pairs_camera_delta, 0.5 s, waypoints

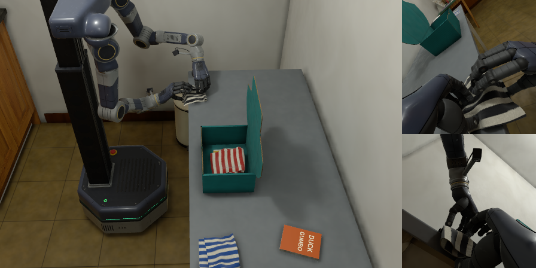R -66 -201 1996, 96 14 25, 28 -71 -64, 60, tips 15 10 125, 21 85 126, 4 84 125, -12 83 121, -27 85 109. L -15 -220 2006, 1 74 67, -22 -65 73, 26, tips 15 -26 124, 21 -67 125, 4 -67 126, -12 -62 122, -28 -64 109. Base. Camera 2044, 0 -72 -69

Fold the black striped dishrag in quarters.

R: position x=-4 y=-1 z=-1 grip=-21 thumb thumb_x=+0 thumb_y=+11 thumb_z=+0 index index_x=+0 index_y=-14 index_z=+0 middle middle_x=+0 middle_y=-13 middle_z=+0 ring ring_x=+0 ring_y=-11 ring_z=+0 little little_x=+0 little_y=-10 little_z=+0 | L: position x=+0 y=+1 z=+1 grip=-1 thumb thumb_x=+1 thumb_y=+0 thumb_z=+0 index index_x=+0 index_y=+0 index_z=+0 middle middle_x=+0 middle_y=+1 middle_z=+0 ring ring_x=+0 ring_y=+1 ring_z=+0 little little_x=+0 little_y=+1 little_z=+0 | base forward=+0 left=+0 turn_left=+0.0
